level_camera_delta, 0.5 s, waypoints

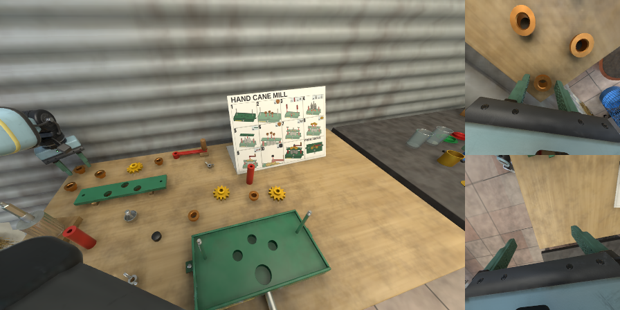R 440 166 159, 0 100 -1, -23 1 97, 110. L -617 448 433, 0 100 0, -67 0 -74, 50. Base. Head 17 41. Camera 474, 0 66 75, 100 0 0

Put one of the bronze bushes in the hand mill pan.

R500500500 L500500501500500500450 B500500500
